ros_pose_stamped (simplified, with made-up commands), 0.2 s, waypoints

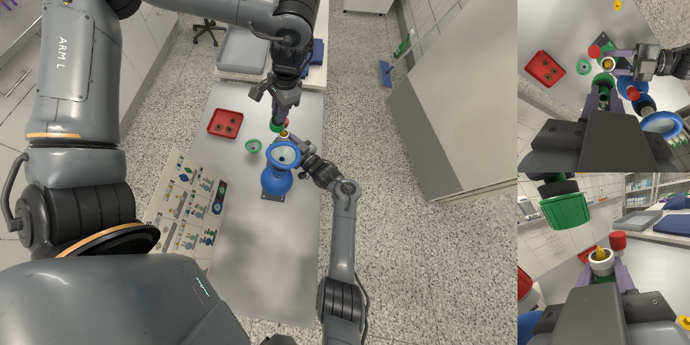R 516 273 923, 6 99 -14, 100 -6 0, 38. L 490 288 1057, -1 0 -100, -25 -97 0, 20. Base. Head 49 67. Camera 198 44 1507, 25 29 -92, 76 -65 0
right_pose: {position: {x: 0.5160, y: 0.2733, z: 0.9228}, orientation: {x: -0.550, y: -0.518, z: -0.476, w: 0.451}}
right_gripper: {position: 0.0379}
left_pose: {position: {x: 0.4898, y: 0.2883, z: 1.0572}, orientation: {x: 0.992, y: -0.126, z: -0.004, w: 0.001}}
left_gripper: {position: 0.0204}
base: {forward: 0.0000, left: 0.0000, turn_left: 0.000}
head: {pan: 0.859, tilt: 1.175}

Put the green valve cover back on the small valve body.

right_pose: {position: {x: 0.5161, y: 0.2731, z: 0.9227}, orientation: {x: -0.549, y: -0.518, z: -0.477, w: 0.450}}
right_gripper: {position: 0.0000}
left_pose: {position: {x: 0.5097, y: 0.2783, z: 1.0583}, orientation: {x: 0.999, y: -0.053, z: 0.003, w: 0.000}}
left_gripper: {position: 0.0000}
head: {pan: 0.857, tilt: 1.175}
